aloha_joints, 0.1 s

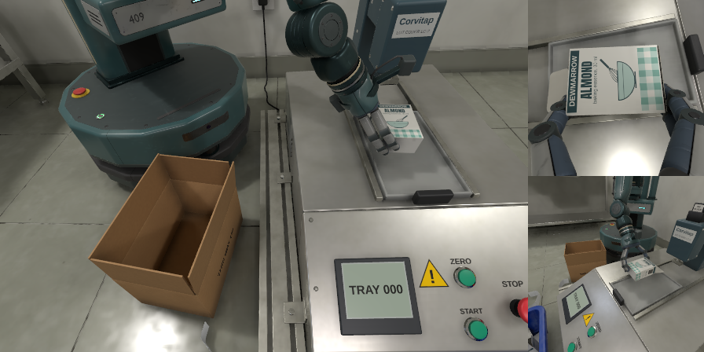R joints -21 18 62 98 104 29 -48, 616 178 292, 40 49 -78, 69 -72 -10, 89, tips 0 -53 123, 10 50 123, -10 50 124. Torso joints 170. Camera 778 -247 614, -52 42 -74, 67 74 -5
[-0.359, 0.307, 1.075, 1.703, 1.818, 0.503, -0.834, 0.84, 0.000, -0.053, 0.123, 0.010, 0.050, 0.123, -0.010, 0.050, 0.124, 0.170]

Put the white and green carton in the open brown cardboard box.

[-0.424, 0.466, 0.933, 1.906, 1.926, 0.457, -1.054, 0.70, 0.000, -0.044, 0.124, 0.010, 0.042, 0.124, -0.010, 0.044, 0.124, 0.170]
